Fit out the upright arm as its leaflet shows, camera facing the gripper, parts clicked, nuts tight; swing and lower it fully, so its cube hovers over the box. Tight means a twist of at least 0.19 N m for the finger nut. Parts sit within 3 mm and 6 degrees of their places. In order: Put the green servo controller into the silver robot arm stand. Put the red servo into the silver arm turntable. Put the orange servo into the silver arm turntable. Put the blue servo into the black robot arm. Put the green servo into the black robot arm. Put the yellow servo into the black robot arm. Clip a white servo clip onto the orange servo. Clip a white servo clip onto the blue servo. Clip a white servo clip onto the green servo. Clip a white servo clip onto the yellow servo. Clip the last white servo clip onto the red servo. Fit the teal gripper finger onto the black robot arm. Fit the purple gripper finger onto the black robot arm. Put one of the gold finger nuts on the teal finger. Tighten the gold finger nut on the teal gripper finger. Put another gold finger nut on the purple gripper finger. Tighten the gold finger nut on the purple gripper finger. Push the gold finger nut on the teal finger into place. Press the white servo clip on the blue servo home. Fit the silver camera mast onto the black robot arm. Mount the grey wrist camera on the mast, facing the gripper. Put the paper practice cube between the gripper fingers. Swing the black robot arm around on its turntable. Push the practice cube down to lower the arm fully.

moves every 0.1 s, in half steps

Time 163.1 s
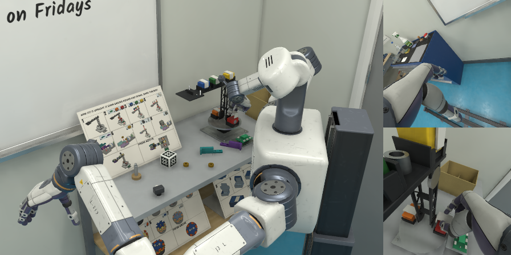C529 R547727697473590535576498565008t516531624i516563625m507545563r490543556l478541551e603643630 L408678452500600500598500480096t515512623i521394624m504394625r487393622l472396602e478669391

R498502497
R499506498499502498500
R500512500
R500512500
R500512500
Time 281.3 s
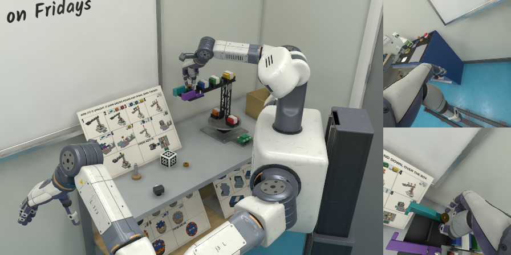C529 R494688682500600500450500586016t515525625i515569625m506543574r490540566l479540560e587643636 L408678452500600500598500480096t515512623i521394624m504394625r487393622l472396602e478669390

hold
Rt500505500i500495500
Rt500500499i500495500
Rt500503499i500498499
Rt501507498i501494498m500500498r500500498l500500498
Rt501512497i501491497m500500497r500500497
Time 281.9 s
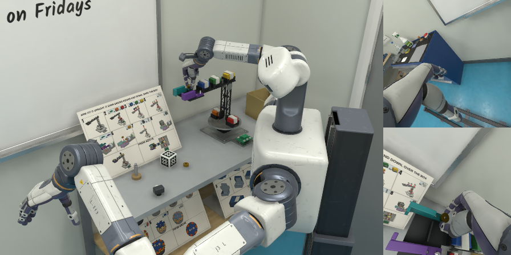C529 R494688682500600500450500586010t515529624i516564625m506544574r490540566l479540560e587643636 L408678452500600500598500480096t515512623i521394624m504394625r487393622l472396602e478669390

Rt501513497i501490497l501500497
Ri501490497m500500497r500500497
Rm500500497r500500497l501500498
Rm500500497l500500498
Rm500500497r500500497l500500498
hold
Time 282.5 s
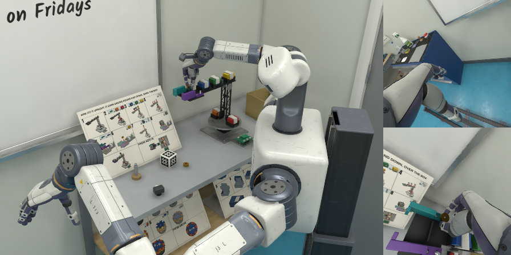C529 R494688682500600500450500586008t515531624i515564625m506544568r490540561l479540555e587643636 L408678452500600500598500480096t515512623i521394624m504394625r487393622l472396602e478669390

Rm500500497r500501497l500501498
hold
Rm500500497r500501497l500501498
hold
Rm500501497r500501498l500501498
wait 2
Rr499501499
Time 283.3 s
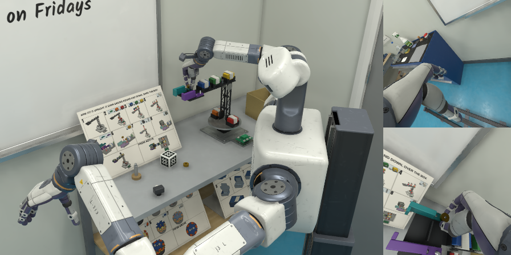C529 R494688682500600500450500586009t515531624i515564625m506545563r490542556l478542551e587643636 L408678452500600500598500480096t515512623i521394624m504394625r487393622l472396602e478669390

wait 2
Rt501509498i502491498m500500501r500500501l500500501
Rt500498500i500502500m500500502r500499502
Rt499495500i500505500m500500503r500499503l500499502
Rt495496500i504504500l501499502
Rt489500500i510500500m500500502r500500502l501499502
Rt486505500i514495500m500500502r500500502
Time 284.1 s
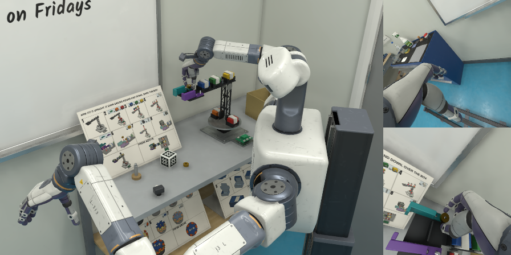C529 R494688682500600500450500586014t508527625i522567625m506545566r490541559l478541554e587643636 L408678452500600500598500480096t515512623i521394624m504394625r487393622l472396602e478669390

Rt488507500i512493500l500500501
Rt496509500i504492499m500500502l500500501
Rt505511499i497490498r500500501
Rt510513498i493487496l501500501
Rt511508499i494491497
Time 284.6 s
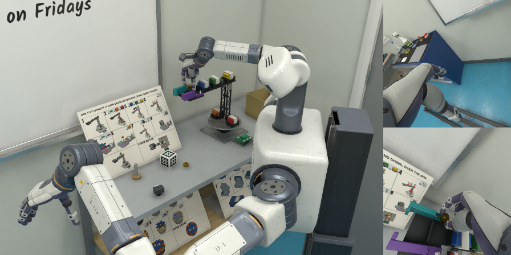C529 R494688682500600500450500586000t502536624i528558625m506545568r490541561l478541555e587643636 L408678452500600500598500480096t515512623i521394624m504394625r487393622l472396602e478669390

Rm500500501r500500501
Rt511507499i495492497
Rt512508498i495492497
R500500500t513508497i494492496
Rt514509497i494491496l500500501
Rt514510497i494491496
